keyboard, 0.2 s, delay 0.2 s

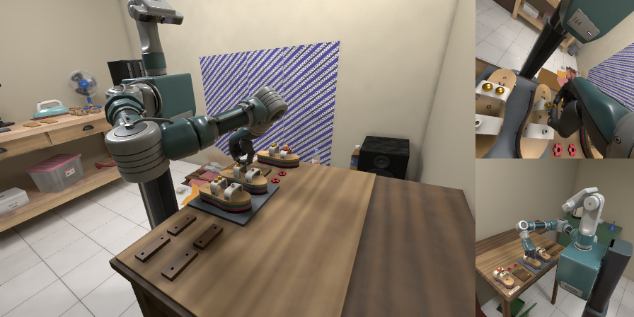R -14 299 655, -2 100 4, -65 -4 76, 1, tips 17 34 106, 18 57 108, 7 43 67, -10 41 60, -21 40 55. Base. Camera 390, -3 39 92, 100 9 0

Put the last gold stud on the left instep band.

> z4 thumb 0 -2 1 index 0 1 0
